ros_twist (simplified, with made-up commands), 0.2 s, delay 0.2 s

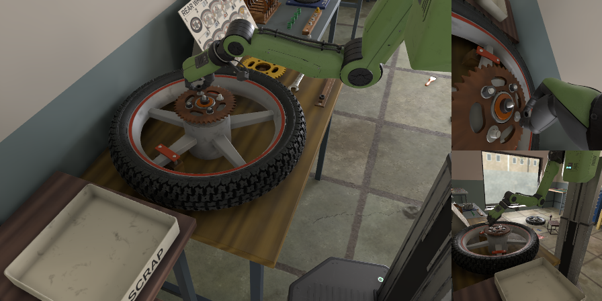R 566 -274 185, 18 -46 -87, 93 36 1, 3, tips 15 34 124, 15 61 125, 6 45 62, -10 42 56. Base. Camera 272 550 777, 19 -69 -70, -97 -22 -6

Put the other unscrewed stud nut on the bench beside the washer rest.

twist: {linear: {x: 0.000, y: 0.005, z: 0.006}, angular: {x: 0.15, y: 0.05, z: -0.17}}
gripper: {position: 0.000}
thumb: {thumb_x: 0.000, thumb_y: 0.000, thumb_z: 0.000}
index: {index_x: 0.000, index_y: 0.000, index_z: 0.000}
middle: {middle_x: 0.000, middle_y: 0.000, middle_z: 0.000}
ring: {ring_x: 0.000, ring_y: 0.000, ring_z: 0.000}
cmd_vel: {linear: {x: 0.000, y: 0.000}, angular: {z: 0.00}}
